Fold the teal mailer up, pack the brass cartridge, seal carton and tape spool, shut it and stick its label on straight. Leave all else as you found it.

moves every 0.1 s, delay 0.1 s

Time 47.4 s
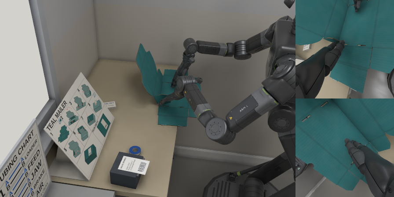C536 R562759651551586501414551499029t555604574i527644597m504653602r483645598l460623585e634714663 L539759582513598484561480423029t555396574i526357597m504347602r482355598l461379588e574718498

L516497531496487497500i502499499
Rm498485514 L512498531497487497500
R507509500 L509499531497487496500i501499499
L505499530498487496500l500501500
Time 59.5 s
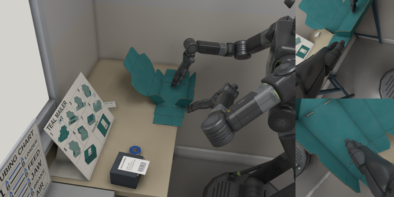C536 R562759651552586501414552499030t555604574i527644597m504653601r483645598l460623585e634714663 L573757563501600500576499435030t555396574i527357597m504347602r483358601l461380588e563697474

L504538495509496513500
L503523497506498508500
hold
Rm500487513
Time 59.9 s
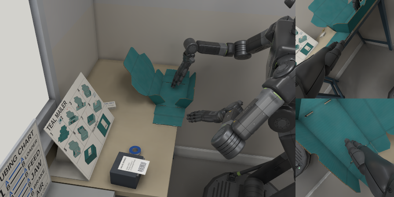C536 R562759651552586501414552500030t555604574i527644597m504654601r483645598l460623585e634714663 L574770561487599510578517440030t555396574i527357597m504347602r483358601l461379588e573707469

hold
R506509500 L499500501
hold
L503508503501499502500
L508522508502498503500e509517511
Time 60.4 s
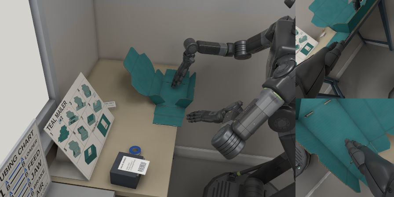C536 R562759651552586501414552500030t555604574i527644597m504654602r483645598l460623585e634714663 L574770561486598511578517440030t555396574i527357597m504347602r483358601l461379588e573707469

L510531510502497504500e512522516
Rm501487513 L507532510501497505500e513522516
L499526507500498504500e508515513
L489518505498499503500r500501500
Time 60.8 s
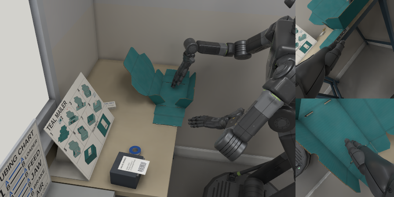C536 R562759651551586501414552500030t555604574i527644597m504654602r483645598l460623585e634714663 L577783565480597512579523443030t555396574i527357597m504347602r483358601l461379588e578715474

L482509504497499502500r500497496
L478502504497499502500
L480497504497499502500
L484492503496499503500
